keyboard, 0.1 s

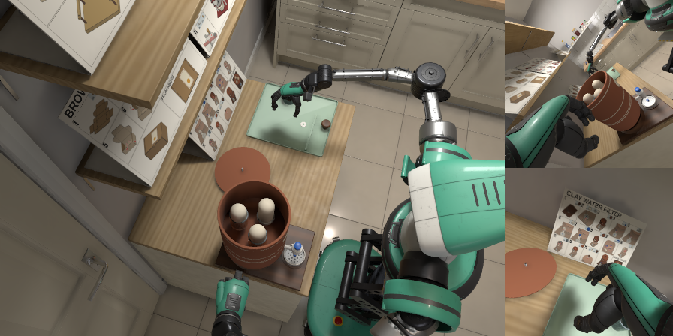R 118 1382 907, -11 96 -24, -90 1 44, 66, tips 15 6 125, 24 87 125, 6 87 126, -10 40 66, -21 40 59. L -45 1168 208, -11 95 29, -24 26 -94, 24, tips 15 -27 124, 23 -67 125, 6 -66 125, -10 -40 66, -22 -40 59. Base. Camera 1556, 0 90 43, 100 0 0

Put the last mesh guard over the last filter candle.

R> d4 f11 w20 e1 L> x1
